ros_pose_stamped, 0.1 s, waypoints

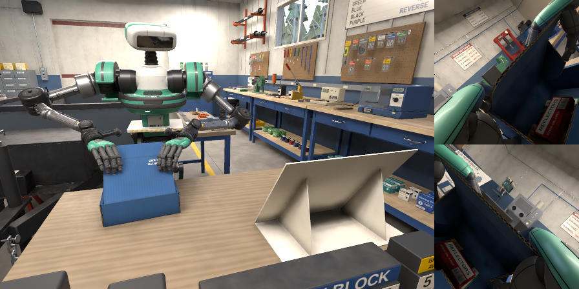R 505 -119 936, 48 25 -84, 69 48 54, 51, tips 15 19 124, 21 88 125, 4 82 126, -12 77 122, -28 79 109. L 500 57 927, 47 -24 -85, -71 47 -52, 50, tips 16 -16 124, 21 -85 125, 4 -78 125, -12 -77 121, -27 -79 110. Base. Camera 1296 74 1252, -94 19 -29, 20 98 0
right_pose: {position: {x: 0.5052, y: -0.1190, z: 0.9356}, orientation: {x: 0.454, y: 0.846, z: 0.233, w: 0.158}}
right_gripper: {position: 0.0508}
right_thumb: {thumb_x: 0.0147, thumb_y: 0.0191, thumb_z: 0.1239}
right_index: {index_x: 0.0206, index_y: 0.0875, index_z: 0.1253}
right_middle: {middle_x: 0.0041, middle_y: 0.0821, middle_z: 0.1257}
right_ring: {ring_x: -0.0125, ring_y: 0.0771, ring_z: 0.1216}
right_little: {little_x: -0.0277, little_y: 0.0789, little_z: 0.1094}
left_pose: {position: {x: 0.5004, y: 0.0565, z: 0.9271}, orientation: {x: -0.461, y: 0.844, z: -0.225, w: 0.157}}
left_gripper: {position: 0.0501}
left_thumb: {thumb_x: 0.0156, thumb_y: -0.0163, thumb_z: 0.1241}
left_index: {index_x: 0.0206, index_y: -0.0847, index_z: 0.1250}
left_middle: {middle_x: 0.0042, middle_y: -0.0782, middle_z: 0.1249}
left_ring: {ring_x: -0.0125, ring_y: -0.0767, ring_z: 0.1212}
left_little: {little_x: -0.0270, little_y: -0.0786, little_z: 0.1096}
base: {forward: 0.0000, left: 0.0000, turn_left: 0.000}

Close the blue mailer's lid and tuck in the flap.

right_pose: {position: {x: 0.5071, y: -0.1591, z: 0.9720}, orientation: {x: 0.456, y: 0.848, z: 0.221, w: 0.153}}
right_gripper: {position: 0.0606}
right_thumb: {thumb_x: 0.0148, thumb_y: 0.0130, thumb_z: 0.1246}
right_index: {index_x: 0.0206, index_y: 0.0915, index_z: 0.1253}
right_middle: {middle_x: 0.0041, middle_y: 0.0853, middle_z: 0.1258}
right_ring: {ring_x: -0.0125, ring_y: 0.0796, ring_z: 0.1216}
right_little: {little_x: -0.0277, little_y: 0.0815, little_z: 0.1094}
left_pose: {position: {x: 0.5014, y: 0.0561, z: 0.9263}, orientation: {x: -0.460, y: 0.847, z: -0.217, w: 0.154}}
left_gripper: {position: 0.0490}
left_thumb: {thumb_x: 0.0145, thumb_y: -0.0146, thumb_z: 0.1241}
left_index: {index_x: 0.0210, index_y: -0.0788, index_z: 0.1250}
left_middle: {middle_x: 0.0042, middle_y: -0.0791, middle_z: 0.1249}
left_ring: {ring_x: -0.0125, ring_y: -0.0795, ring_z: 0.1212}
left_little: {little_x: -0.0270, little_y: -0.0814, little_z: 0.1096}
base: {forward: -0.0007, left: 0.0006, turn_left: -0.001}
